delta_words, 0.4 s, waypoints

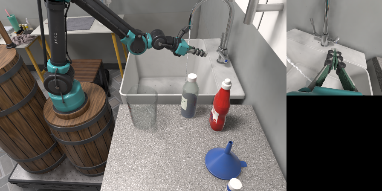R 265 545 877, 89 43 12, 13 0 -99, 0. Camera 961, -5 68 73, 100 7 0

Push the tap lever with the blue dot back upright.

R right 55 down 17 away 6
